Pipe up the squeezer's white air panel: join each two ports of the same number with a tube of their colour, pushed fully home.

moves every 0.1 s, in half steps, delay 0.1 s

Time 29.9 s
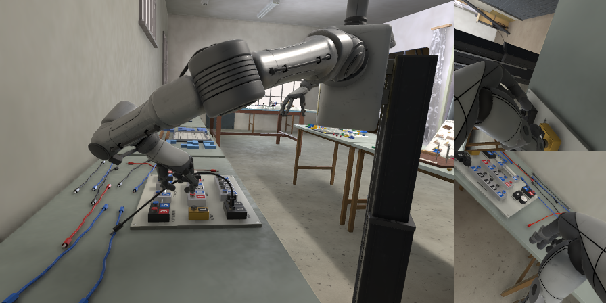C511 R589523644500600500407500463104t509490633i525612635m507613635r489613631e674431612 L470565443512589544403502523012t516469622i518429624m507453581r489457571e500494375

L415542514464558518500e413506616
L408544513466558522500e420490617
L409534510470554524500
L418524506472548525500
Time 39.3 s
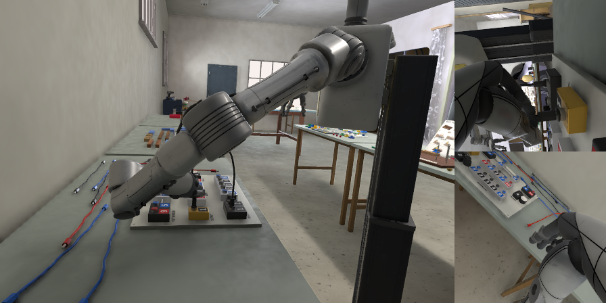C511 R590523644500600500407500463104t509490633i525612635m507613635r489613631e674431612 L479577469530548583405522521000t518457623i520441625m507451568r489454560e497515390

Lt503474486
Lt503474486
Lt503474486
Lt503474486
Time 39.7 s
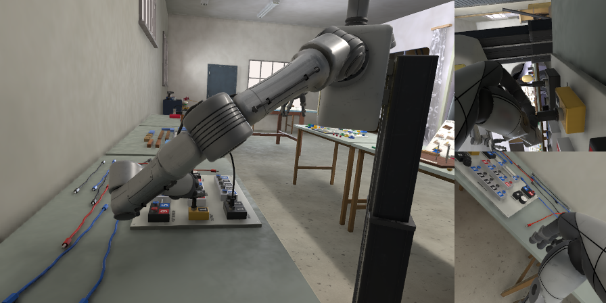C511 R590523644500600500407500463104t509490633i525612635m507613635r489613631e674431612 L479577469529548583405521522000t518457622i520441624m507451568r489454560e497515390

L503504496t503474486
L503496496t503475487
Lt502481491i504518488m500501502r500501502
L502496499t500498497i501502496m500501506r500502506
Lt498510499i498489499m500501511r500501508
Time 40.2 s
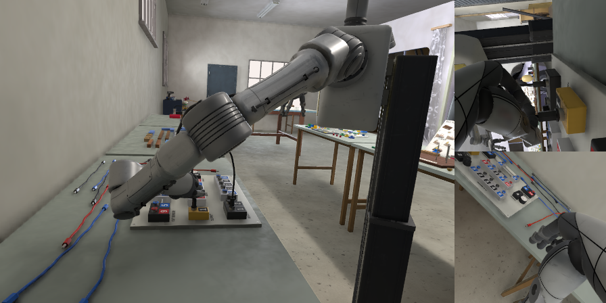C511 R589523644500600500407500463104t509490633i525612635m507613635r489613631e674431612 L479577468530548583405522521000t518457623i519442624m507452568r489454561e497515389

Lt498513500i498487500r500500507
Lt498513501i498487501r500501505
Lt499506500i499495500m500500502r500501503
Lt500501500m500500502r500501502
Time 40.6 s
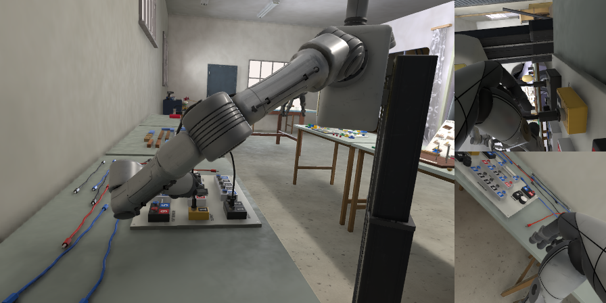C511 R590522644500600500407500463104t509490633i525612635m507613635r489613631e674431612 L479577469529548583405522521011t516469622i518429624m507453579r489455569e497515389

L501498497i500501500
L495490482t500499500
L486478464500496500500t500499500i500501500
L472466449498484501500
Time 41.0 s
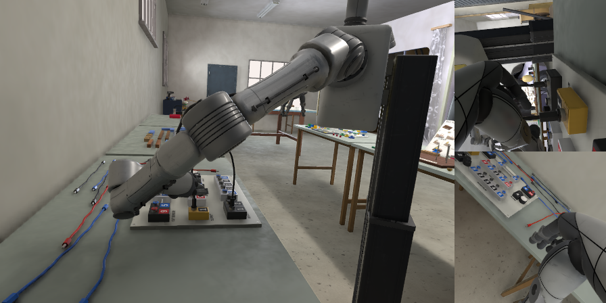C511 R589523644500600500407500463104t509490633i525612635m507613635r489613631e674431612 L478576467529548583405522521013t516470622i518428623m507453580r489456571e497514389

L460460442496472504500
L450462458492456506500
L446472482488442506500
L451484500483438506500
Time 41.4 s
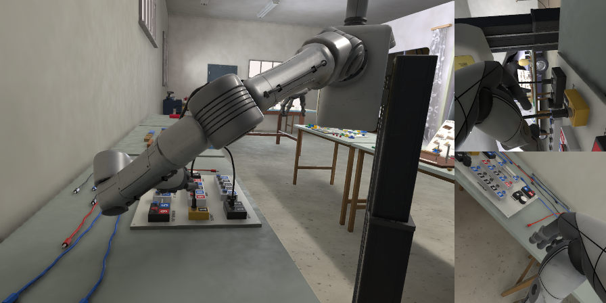C511 R589522644500600500407500463104t509490633i525612635m507613635r489613631e674431612 L469569457511552585402520501012t516469622i518429623m507453580r489456571e501506379

L459492512478436505500e535456453
L467496514473438500500
L473498514469440496500
L479500515469442491500
